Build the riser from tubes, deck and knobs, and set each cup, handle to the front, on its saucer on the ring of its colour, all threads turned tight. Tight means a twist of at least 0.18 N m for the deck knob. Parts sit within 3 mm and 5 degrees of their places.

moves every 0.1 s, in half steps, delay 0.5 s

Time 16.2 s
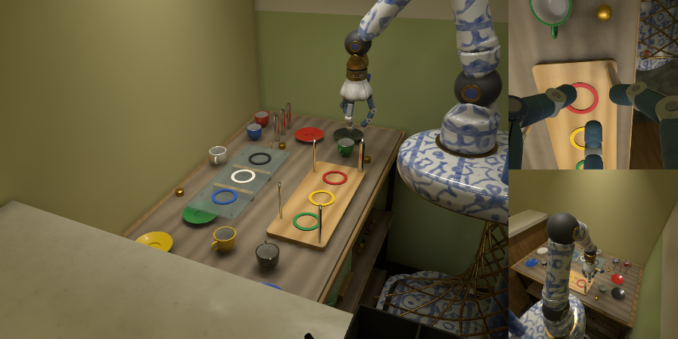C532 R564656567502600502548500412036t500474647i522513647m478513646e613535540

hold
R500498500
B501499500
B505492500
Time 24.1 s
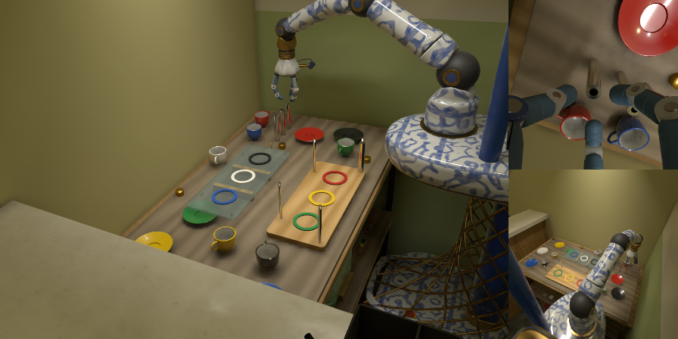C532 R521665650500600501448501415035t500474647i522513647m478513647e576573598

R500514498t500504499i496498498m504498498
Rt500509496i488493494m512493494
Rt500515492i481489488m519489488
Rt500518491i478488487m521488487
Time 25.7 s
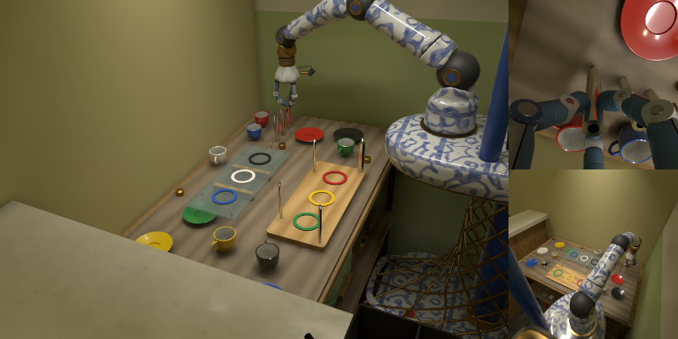C532 R521667650500600501448501415011t500487646i512506645m488508646e577572598

R519462394498514498500
R517468392498514498500
R515470392498516498500
R515472392498516500500
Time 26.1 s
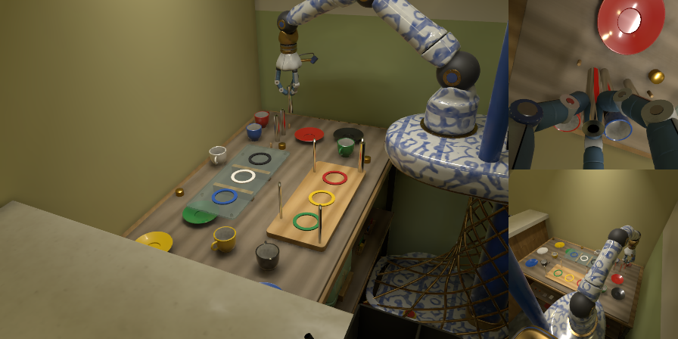C532 R523655639500600501444501417011t500487646i511506645m488507646e582558588

R513474392500514500500
R511474390500514498500
R509476390498514498500
R509478390498514498500
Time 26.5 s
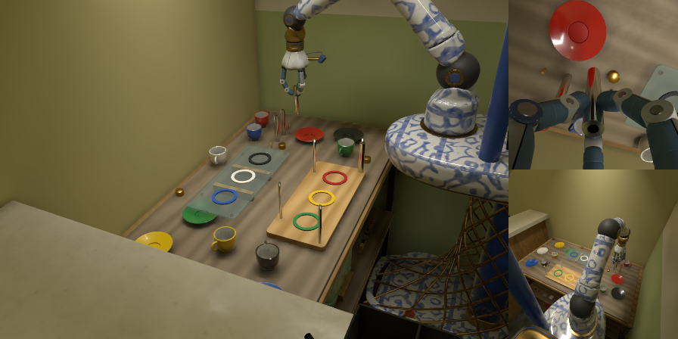C532 R527647616500600501435501424011t500487646i511506645m488507646e589546574

R509478390498514500500
R507478390498514500500i477490486m524485483
R505480390498516500500
R503482390498516500500
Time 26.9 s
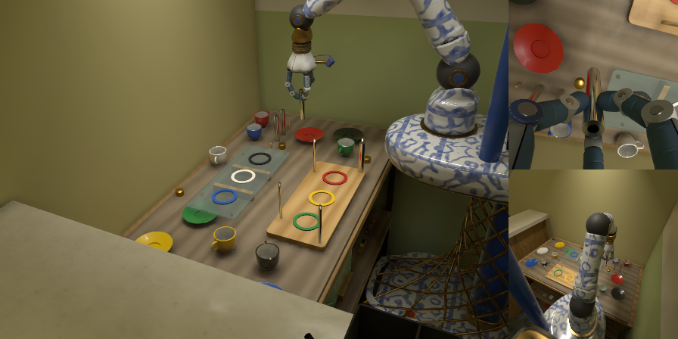C532 R529642592500600501427501431011t500487646i511506645m488507646e597539563

R503482390498514498500
R503482390498514498500
R501484388498514500500
R499484388500514500500
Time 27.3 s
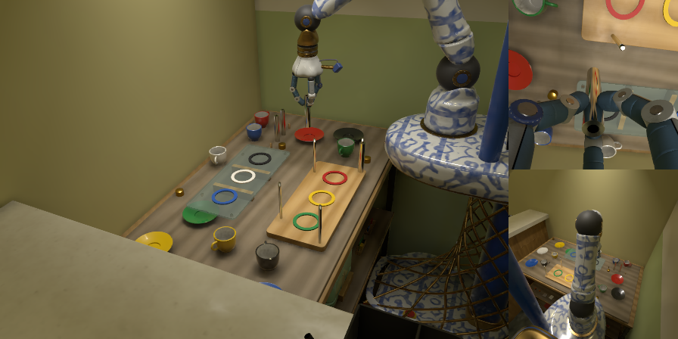C532 R531637568499600501420500440011t500487646i511507645m488507646e603536555

R499486390500514500500
R497488390498514500500e488508464
R497490390498514500500
R495492388498514500500
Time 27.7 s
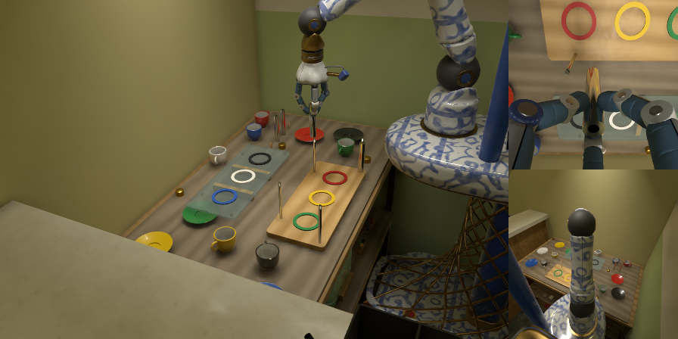C532 R531633543500600501414500449011t500487646i511507646m488507646e604535549

R493494390498514500500
R491496390498516500500
R491500390498514500500
R489506394498510502500t500517491m525486483
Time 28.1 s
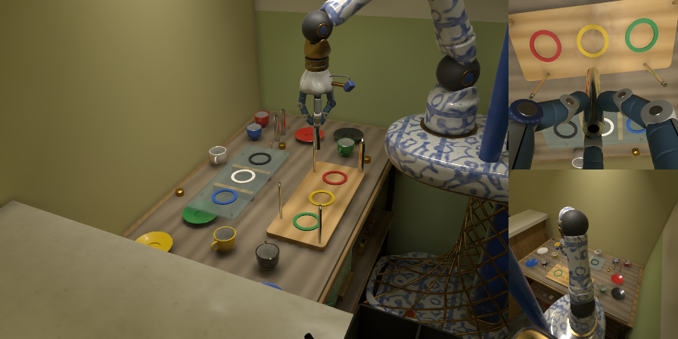C532 R531631519500600501409500459011t500487646i511507646m488507646e602537541

R489514402498508502500
R491522428
R492526458500502500500
R496518484
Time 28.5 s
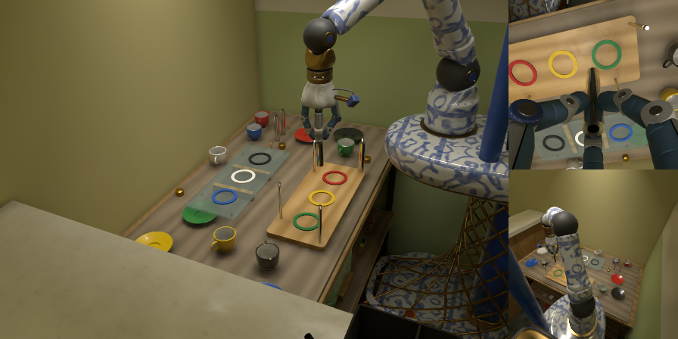C532 R529629494500600501405500470011t500487646i511507646m488507646e595542531

hold
R500500502498500502500
hold
hold
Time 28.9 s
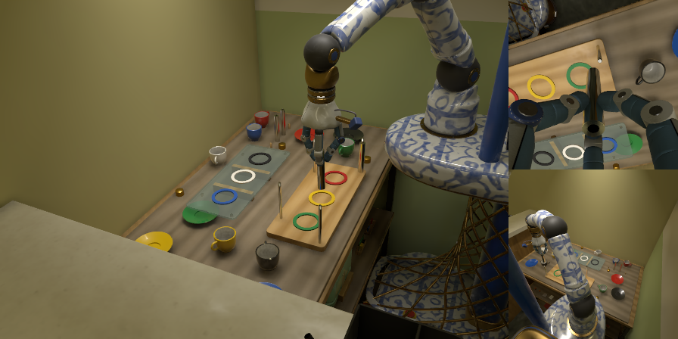C532 R527633476500600501403500474011t500487646i511507646m488507646e589549522

R502514500502500502500
R504528500504500504500
R504530498504500504500
R502526500t499517491i477491486m525486482
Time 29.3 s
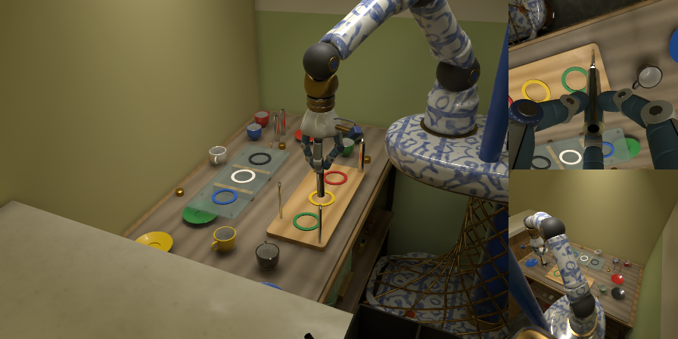C532 R526635475499600500403499475011t500487646i511507646m488507646e589549522

R500520502
R500514502
R500512500
R500510500
